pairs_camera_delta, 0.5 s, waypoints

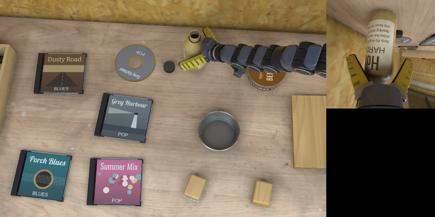R 82 -161 1353, -63 -21 75, -55 80 -25, 82. Camera 1310, -7 -34 -94

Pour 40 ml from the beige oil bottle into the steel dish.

grip=-39
